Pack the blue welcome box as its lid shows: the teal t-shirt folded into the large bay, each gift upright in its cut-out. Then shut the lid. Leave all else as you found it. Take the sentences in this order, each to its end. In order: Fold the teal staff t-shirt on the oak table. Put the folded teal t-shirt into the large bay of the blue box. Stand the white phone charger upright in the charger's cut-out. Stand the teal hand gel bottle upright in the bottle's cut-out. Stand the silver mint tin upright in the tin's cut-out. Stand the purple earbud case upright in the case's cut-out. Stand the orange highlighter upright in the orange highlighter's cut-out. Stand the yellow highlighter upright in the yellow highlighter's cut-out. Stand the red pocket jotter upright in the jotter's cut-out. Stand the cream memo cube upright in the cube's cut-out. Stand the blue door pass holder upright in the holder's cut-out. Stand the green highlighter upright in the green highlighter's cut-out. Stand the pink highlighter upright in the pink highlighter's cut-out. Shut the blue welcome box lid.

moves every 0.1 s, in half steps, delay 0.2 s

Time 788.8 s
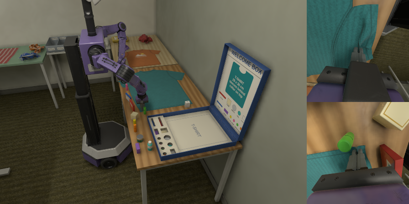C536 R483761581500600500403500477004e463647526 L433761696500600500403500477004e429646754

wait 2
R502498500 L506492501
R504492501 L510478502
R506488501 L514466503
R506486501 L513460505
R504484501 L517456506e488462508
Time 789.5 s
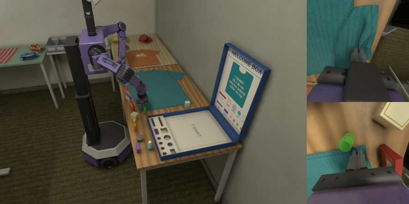C536 R483761581500600500403500477004e463646525 L434759696501600500403500477004e428644755

R506484501 L523452507e484464509
R510482502 L529448506
R514484503 L535446507
R514482503 L543446509
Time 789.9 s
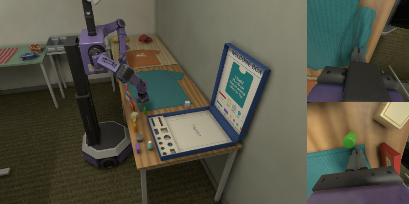C536 R484758581500600500403500477004e462645525 L436752697501600500403501477004e426639756

R516482503 L549446510
R518482504 L554448513
R520484504 L560452515e490466498
R520486504 L568458516e495474497
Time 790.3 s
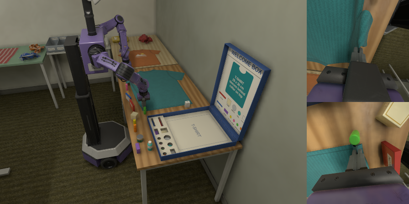C536 R487755582500600500403500477004e463643525 L445741698501600500403500477004e424628756

R522488504 L572464517e502480492
R525490505 L576472518e511486488
R525492505 L578480518e515494487
R525494507 L578492518e521502486
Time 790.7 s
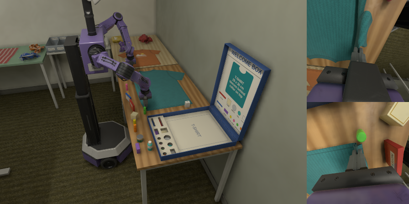C536 R490752583500600500403500477004e463642526 L457734701500600500403500477004e423624755

R525498507 L578500518e528510481
R525500505 L578510518e533516480
R523504505 L574520517e535522479
R523506505 L570530515e535526479
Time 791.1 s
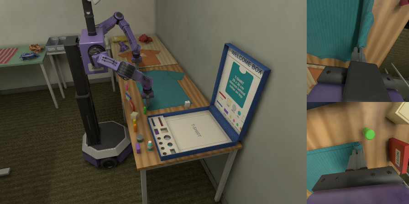C536 R495751584500600500403500477004e465641528 L471732704500600500403500477004e428625753

R522510504 L566536516e535534479
R520512504 L560542515e535538477
R516512503 L554546513e534540476
R513512505 L549548512e532542476
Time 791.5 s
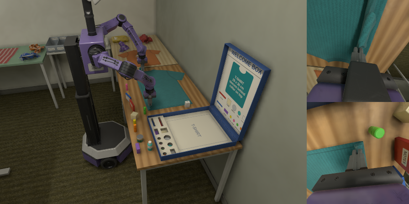C536 R499753585500600500403500477004e467642531 L483738707500600500403500477004e434630749

R514514503 L541550509e524542481
R512514502 L535550507
R510514502 L529548508
R506512501 L523546507
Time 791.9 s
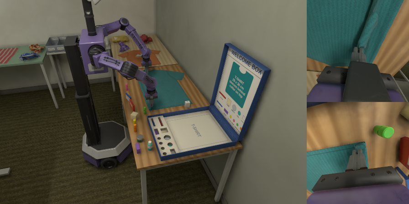C536 R502755585500600500403500477004e469644533 L492746709500600500403500477004e439638745

R506512501 L519540506
R504510501 L514536503
R504508501 L510528502
L506518501
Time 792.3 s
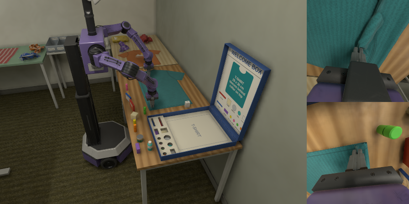C536 R503757586500600500403500477004e470645534 L496755710500600500403500477004e442644741

hold
hold
hold
hold
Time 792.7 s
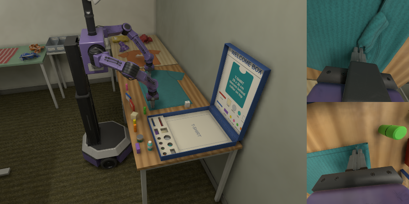C536 R503758586500600500403500477004e470645534 L497758711501600500403500477004e443646740

R508502502500500500516 L508502502500500500516
R516504503500500500536 L516502503500500500537
R523508505 L523504505
R525508507 L527506506
R531506508 L533508507
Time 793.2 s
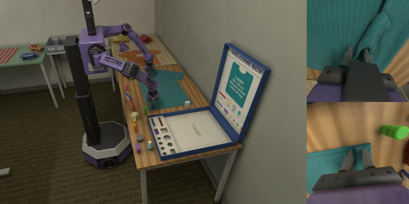C536 R505758586500600500403500477040e471646536 L499758711501600500403501477041e444647739

R537504510 L541506509
R539504508 L549502512
R541502509 L552502513
R541500509 L556500514
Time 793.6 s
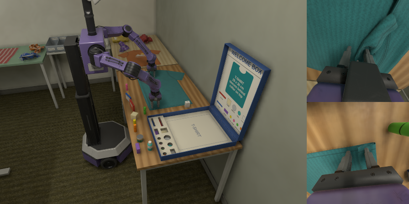C536 R510760587500600500403500477040e473648540 L505759712500600500403500477041e446650736

R541500509 L557500512e514536464
R541500510 L555500511e514540460
R541500510 L552500513e516540454
R541500510 L549500512e514540450
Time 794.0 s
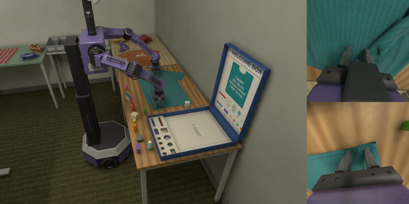C536 R518760589499600500403499477040e475649544 L515759715500600500403500477041e448657729

R541496509 L545496511
R543476509 L541476509
R547452510 L541452510
R551420511 L537422508
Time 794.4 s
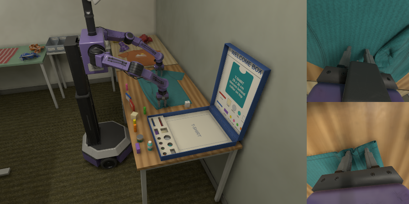C536 R524760590499600500403499477040e477651547 L523759716500600499403500477041e450662722

R551402513 L531404507
R548392514 L523396505
R541400510 L515402505
R527432506 L507434504
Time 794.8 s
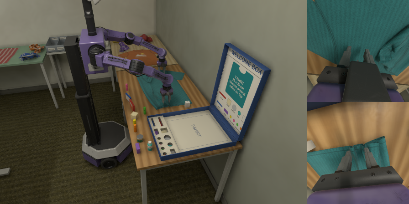C536 R533748592500600500403500477040e478646549 L529748718501600500403500477041e452659719

R514466503
L500494500
R500500500
hold
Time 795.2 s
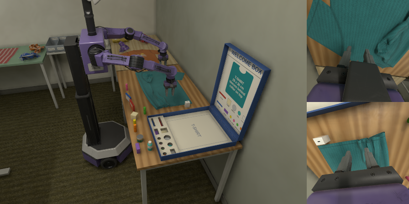C536 R539734594500600500403500477040e478640550 L531734719501600500403501477041e452650723

hold
hold
hold
R498502500
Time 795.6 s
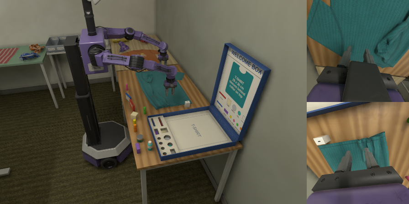C536 R539734594500600500403500477040e478640550 L531734718501600500403501477041e452650722

hold
hold
hold
R490504498500500500496
R480510496500500500491
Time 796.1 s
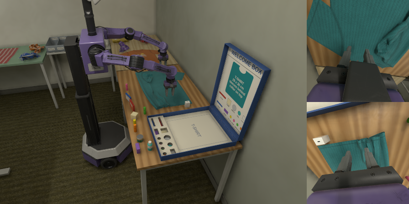C536 R538735594500600500403500477040e478640550 L531734718501600500403500477041e452650722

R471518494
R462524494500500500492
R455528493
R451532492500500500492
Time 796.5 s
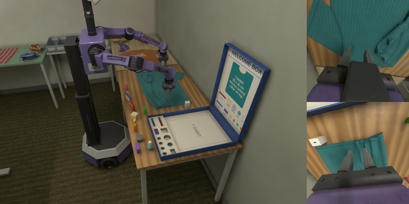C536 R535737593500600500403500477023e478640548 L531734718501600500403500477041e452650722

R447534491
R443536490500500500493
R441536490
R443536490
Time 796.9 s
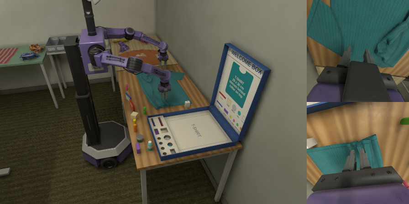C536 R525743591500600500403500478006e475641543 L531734718501600500403500477041e452650722

R449540489
R455544491
R467546493
R473544494500500500504
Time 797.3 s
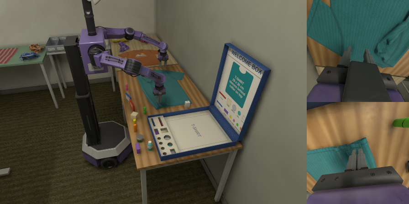C536 R515750590500600500403500478006e473643539 L531734718501600500403500477041e452650722

R480538496500500500504
R484532497502500500497
R492524498
R496518499
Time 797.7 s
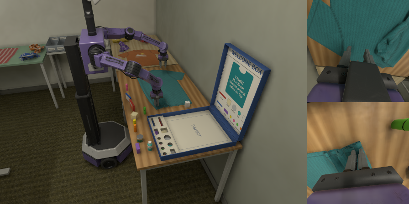C536 R511758589500600500403500478005e473647539 L532734718501600500403500477041e452650722

R500512500500500500497
R500510500
R500506500500500500507
hold
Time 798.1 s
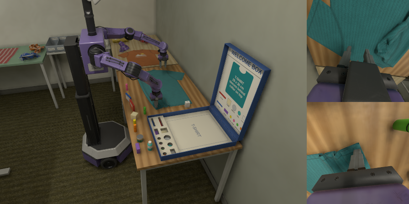C536 R511760589500600500403500478000e473648540 L531734718501600500403501477041e452650722

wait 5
R498504498
R496504497
R490504498
R484504497
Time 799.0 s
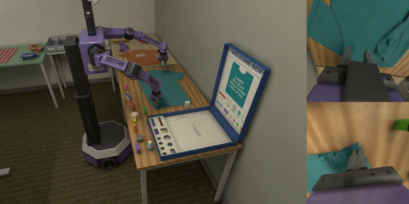C536 R511761589500600501403500478004e473648540 L531734718501600500403501477041e452650722

R480504496
R479504494
R475502493
R473502494
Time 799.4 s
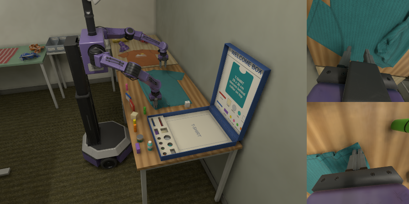C536 R509761588500600501403500478004e473648539 L531734719501600500403500477041e452650722

R471504494
R471504494
R469504493
R471502492
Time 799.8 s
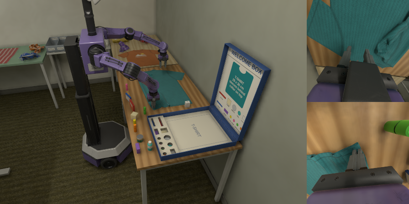C536 R504761587500600501403500478004e471647536 L531734718501600500403500477041e452650722

R471502492
R475504493
R477504495
R480504496
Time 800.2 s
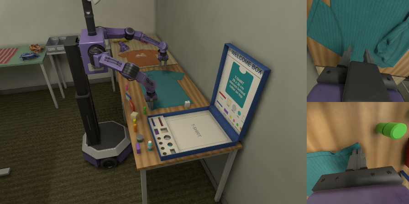C536 R499761586500600501403500477004e469647534 L531734719501600500403500477041e452650722

R482502496
R489502496
hold
hold
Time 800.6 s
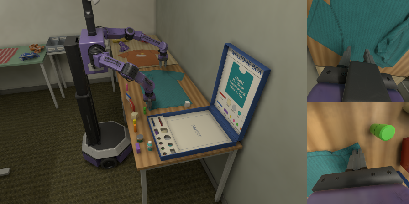C536 R497761586500600501403500478004e469647533 L531734719501600500403501477041e452650722

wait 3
R498496500 L500498500500496500500
R498488500 L502498498498490498500
R500478498 L502498498498484498500
R502472498 L502496498497480495500
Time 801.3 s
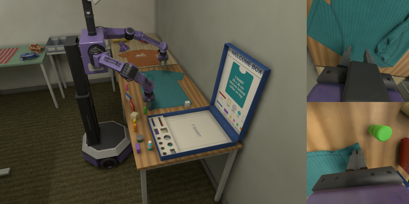C536 R496760586500600501403500478004e468646532 L531734719501600500403501476041e452650723

R504466501 L502496498497478495500
R504464501 L504494499497474495500
R504460501 L504494499497472495500e496494511
R506458499500500500505 L506494499495470493500
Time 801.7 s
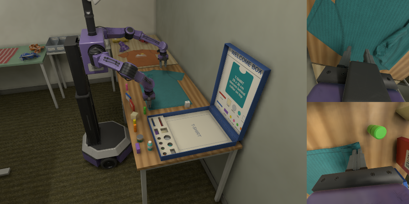C536 R496755585500600501403500478004e467643530 L532734718503600498407503464041e452649724

R512456500 L504494499495468493500
R518456504498500500504 L505494497495466493500
R525458505 L504494499495464493500
R531460507500500500506 L507494497496462491500
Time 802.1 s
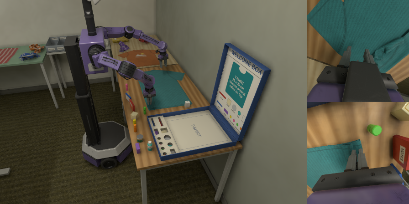C536 R498748585500600501403500478012e465640528 L533733718508600497415505447041e451647727

R537460508 L506494499494462491500
R539458508500500500506 L506492499494460491503e492486517
R539456508 L506492499494460491500e492490517
R539456508500500500505 L507492497493458492500e494486511
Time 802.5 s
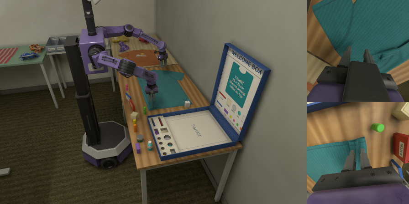C536 R504740587500600501403500477024e466637529 L534732718514599496430507429041e450644729

R541458509 L506492499495460493500
R543464509 L506492499496460491500
R547472510 L506494499496460491500
R551478513 L506492499494460491500
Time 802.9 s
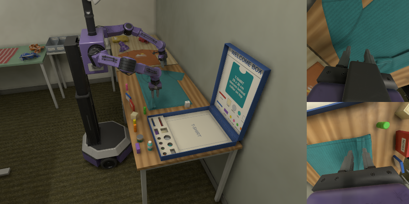C536 R511733588500600500403500477029e467634531 L535730718519598497451507413044e449641731

R552484513 L506492499493460492500
R552490513 L504492499493462493500
R552494513 L504494499495462493500
R551496511 L504492501496464491500
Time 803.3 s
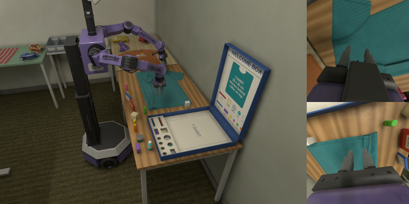C536 R519729590500600500403500478029e470633535 L536729717525597499471506404044e449638731

R547496510 L506494499495466493500e499486496
R545494509 L504494501495468493500
R543496511 L504494501497470495500
R539496510 L504494501497472493500
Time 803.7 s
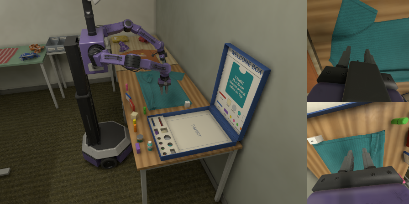C536 R529728592500600500403500477029e474634542 L537728717530595503497504400044e449634730

R535496509 L504494499497476495500
R531496507 L502496500497478495500
R527496506 L502496500497482495500
R523498505 L500498500499484496500
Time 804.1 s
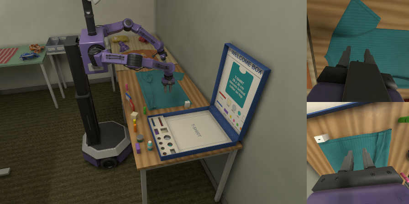C536 R536727594500600500403500477029e477636547 L538727717532594506514502401044e450632728

R514498503
R506500501 L500498500
hold
hold
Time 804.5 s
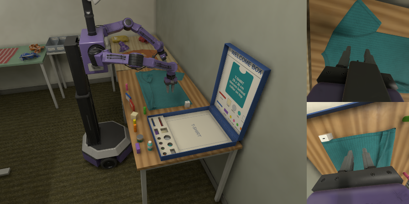C536 R539727595500600500403500478029e478636549 L538727717534594508522500402044e450630727

hold
B501500500
B508500500
B521500500
B537500500
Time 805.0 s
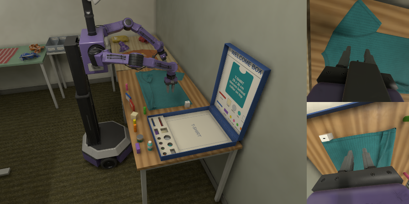C536 R540727595500600500403500477029e479637550 L538726717534594508522500403044e451630727

B549500501
B556500501
B558500501
B554500500
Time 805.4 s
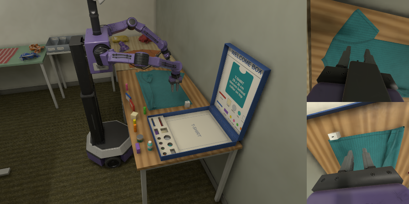C536 R555727598500600500403501477029e497636553 L554726721534594508522500403044e469630731

B545500500
B532500500
B517500500
hold
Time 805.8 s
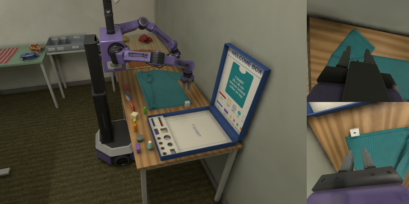C536 R576727603500600500403500477029e516636558 L575727725533594508522500403044e487630735

hold
hold
hold
hold
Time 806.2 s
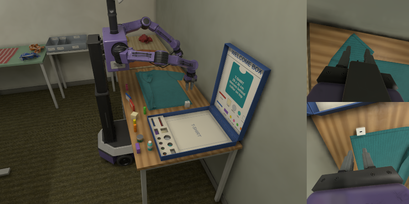C536 R578727603500600500403500477029e517636558 L577726726534594508522500403044e489630735

hold
hold
hold
R498500500 L498500500
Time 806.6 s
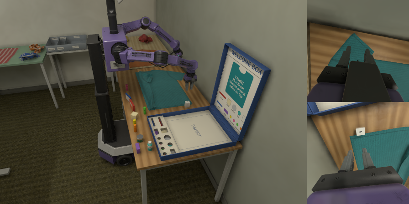C536 R578727603500600500403500477029e517636558 L577727726533594508522500403044e489630735

R500512500e500512500 L500512500e500512500
R502532500e500530500 L502532500e500530500
R500550500e502546502 L500550500e502546498
R500554500e502550502 L500554500e502552498
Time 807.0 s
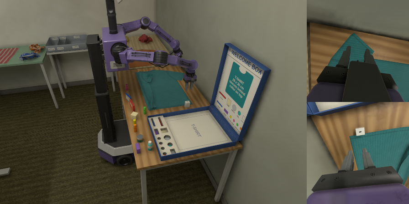C536 R578727603500600500403500477029e517637558 L577727726534594508522500403044e489631735

R500554500e500552502 L500554500e500552498
R500552500e500554500 L500554500e500554500
R500550500e500552500 L500550500e500552500
R500540500e498546498 L500540500e498546502
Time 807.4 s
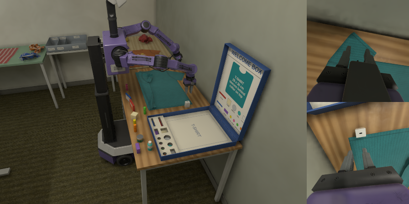C536 R578738603500600500403500477029e517648558 L577737726533594508522500403044e489642735

R500524500e498530498 L500522500e497528504
hold
hold
hold
